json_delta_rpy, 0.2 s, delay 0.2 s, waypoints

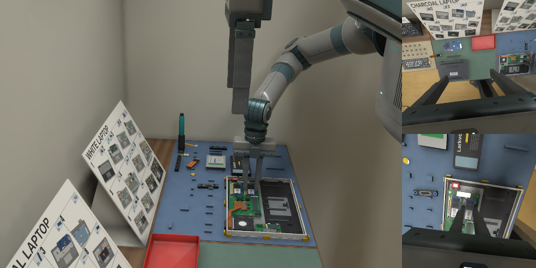R 374 -347 29, 0 0 -100, -100 5 0, 24. L 487 193 512, 0 0 -100, 0 -100 0, 128. Base. Camera 550 908 736, -1 -92 -39, -100 0 3

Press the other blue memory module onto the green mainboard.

{"right": {"position": {"x": 1.4, "y": -3.9, "z": 18.3}, "rotation": {"roll": -0.3, "pitch": 0.4, "yaw": 0.0}}, "left": {"position": {"x": -1.2, "y": 0.6, "z": 0.6}, "rotation": {"roll": 0.0, "pitch": -0.1, "yaw": 0.0}}, "base": {"forward": -0.1, "left": -0.5, "turn_left": 0.0}}
